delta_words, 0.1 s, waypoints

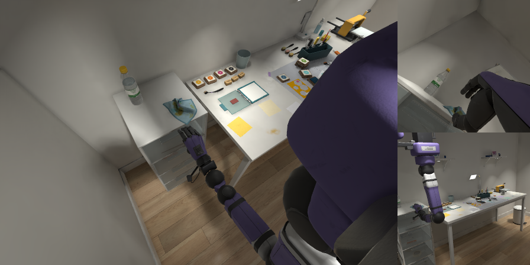R -72 658 392, -48 42 77, -22 -91 35, 44, tips 15 18 122, 21 77 123, 4 77 123, -12 78 120, -28 79 107. Base. Head -122 58. Camera 913, 0 85 53, 100 0 0

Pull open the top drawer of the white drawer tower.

R left 9 down 46 away 15 tipaway 9 tipleft 6 close 1t500501499i500500500m500498499r500501500l500500500 B501500500 E501500
